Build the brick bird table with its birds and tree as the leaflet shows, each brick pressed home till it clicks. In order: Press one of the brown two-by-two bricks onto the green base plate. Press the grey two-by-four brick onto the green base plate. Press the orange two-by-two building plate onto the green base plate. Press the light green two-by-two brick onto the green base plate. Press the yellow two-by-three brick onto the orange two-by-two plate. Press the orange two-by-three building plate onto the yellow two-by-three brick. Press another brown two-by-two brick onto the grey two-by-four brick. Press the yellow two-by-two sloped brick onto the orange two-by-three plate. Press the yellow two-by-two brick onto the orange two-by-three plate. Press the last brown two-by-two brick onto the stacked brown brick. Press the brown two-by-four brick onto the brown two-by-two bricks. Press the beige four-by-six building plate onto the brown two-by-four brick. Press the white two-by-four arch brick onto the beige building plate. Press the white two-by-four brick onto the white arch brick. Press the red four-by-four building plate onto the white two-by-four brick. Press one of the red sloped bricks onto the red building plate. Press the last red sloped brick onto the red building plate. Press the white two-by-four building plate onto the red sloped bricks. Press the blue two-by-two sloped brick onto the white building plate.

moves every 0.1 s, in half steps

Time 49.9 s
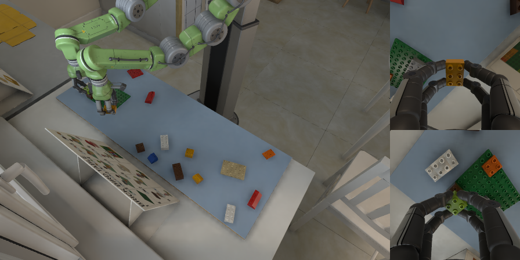C554 R388707458501600501597499523004t519491645i518511646m482511646r482489646e439640515 L420700423500600500502500400024t519520646i518479646m482479646r482520646e487652459

R501516514498504499500i505472484m505470482r505531480
R501520514498504499500i505472484m505470482r505531480
R502518510i505472484m505470482r505531481
R502510504i505472484m505470482r505531481
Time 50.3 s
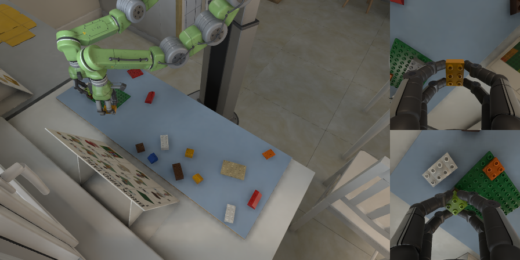C554 R388711459501600501598498521004t519491645i518511646m482511646r482489646e439642516 L420699423500600500502500400024t519520646i518479646m482479646r482520646e487652459

R503508503i505472484m505470482r505531481
R502504501i505472484m505470482r505531480
Rt497520489i505470482m505468480r505533479
Rt497523487i505466479m505464477r505536475
